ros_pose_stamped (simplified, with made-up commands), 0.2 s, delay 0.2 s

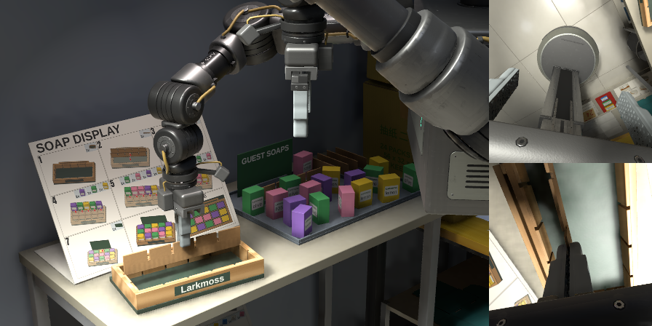R 559 -186 88, 0 0 -100, -58 81 0, 2. L 313 51 428, 0 0 -100, 0 -100 0, 110. Base. Camera 259 1253 821, 11 -92 -36, -99 -11 -2
right_pose: {position: {x: 0.5592, y: -0.1857, z: 0.0881}, orientation: {x: 0.305, y: -0.952, z: 0.000, w: 0.001}}
right_gripper: {position: 0.0017}
left_pose: {position: {x: 0.3129, y: 0.0508, z: 0.4278}, orientation: {x: 1.000, y: 0.001, z: 0.000, w: 0.000}}
left_gripper: {position: 0.1100}
base: {forward: 0.0000, left: 0.0000, turn_left: 0.000}

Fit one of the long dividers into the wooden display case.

right_pose: {position: {x: 0.5596, y: -0.1855, z: 0.0770}, orientation: {x: 0.305, y: -0.952, z: 0.000, w: 0.002}}
right_gripper: {position: 0.0005}
